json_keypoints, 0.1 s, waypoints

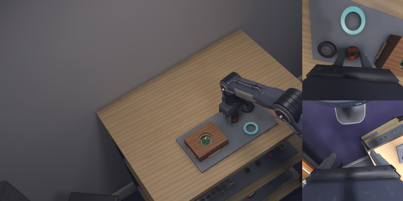R 377 9 252, 0 0 -100, 0 100 0, 110. L 532 522 26, 0 0 -100, -57 82 0, 45. Camera -468 697 1563, 60 8 -80, -10 -98 -18
{"right": {"points": [377.5, 9.0, 372.3, 377.3, -56.1, 252.3, 377.4, 73.9, 252.2]}, "left": {"points": [531.8, 521.9, 146.1, 513.0, 548.5, 26.2, 550.2, 495.5, 26.1]}}

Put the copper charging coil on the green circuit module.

{"right": {"points": [377.4, 8.6, 371.9, 377.3, -56.4, 251.9, 377.3, 73.6, 251.9]}, "left": {"points": [530.8, 522.7, 155.9, 514.5, 546.2, 36.0, 547.2, 499.6, 35.9]}}
